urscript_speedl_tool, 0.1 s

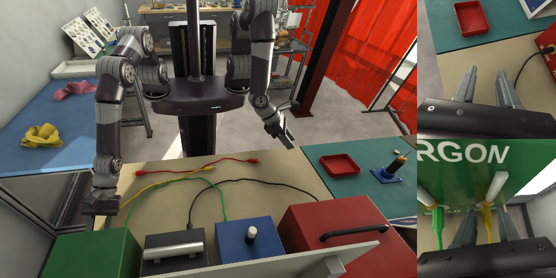R -335 613 229, -13 70 -70, -94 -30 -13, 36. L 319 530 552, 64 74 -22, -32 -1 -95, 36. Base. Camera 1538, 0 68 73, 100 0 0

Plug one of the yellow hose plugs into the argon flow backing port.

speedl(in_tool([-0.002, 0.002, -0.004, 0.00, 0.00, 0.00]), a=5) # right
rq_move(158) # right
speedl(in_tool([0.000, 0.000, 0.000, 0.00, 0.00, 0.00]), a=5) # left
rq_move(158) # left
set_base([-0.003, 0.001, -0.01])
